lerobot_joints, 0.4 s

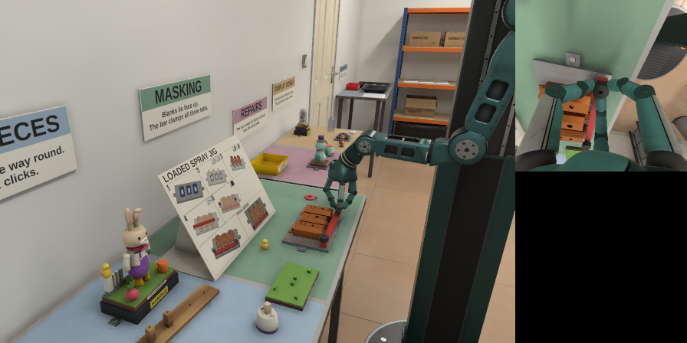R joints 97 5 86 -7 -51 -166, 26 -397 47, 4 -2 -100, 31 95 -1, 23, tips 0 -20 152, 17 10 152, -17 10 152. Torso joints 811. Base. Camera 1179 -212 601, -86 -36 -36, -39 92 0
{"j1.pos": 97.1, "j2.pos": 5.1, "j3.pos": 85.7, "j4.pos": -6.8, "j5.pos": -50.9, "j6.pos": -166.0, "grip.pos": 15, "thumb_x.pos": 0.0, "thumb_y.pos": -20.2, "thumb_z.pos": 152.3, "index_x.pos": 16.7, "index_y.pos": 9.6, "index_z.pos": 152.3, "middle_x.pos": -16.9, "middle_y.pos": 9.8, "middle_z.pos": 151.9, "t1.pos": 811.1, "forward.pos": 0.0, "left.pos": 0.0, "turn_left.pos": 0.0}

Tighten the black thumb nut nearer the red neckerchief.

{"j1.pos": 91.5, "j2.pos": 8.1, "j3.pos": 82.2, "j4.pos": -29.5, "j5.pos": -63.5, "j6.pos": -124.7, "grip.pos": 5, "thumb_x.pos": 0.0, "thumb_y.pos": -13.6, "thumb_z.pos": 149.6, "index_x.pos": 8.7, "index_y.pos": 5.2, "index_z.pos": 148.7, "middle_x.pos": -10.5, "middle_y.pos": 6.1, "middle_z.pos": 148.7, "t1.pos": 811.1, "forward.pos": 0.0, "left.pos": 0.0, "turn_left.pos": 0.0}
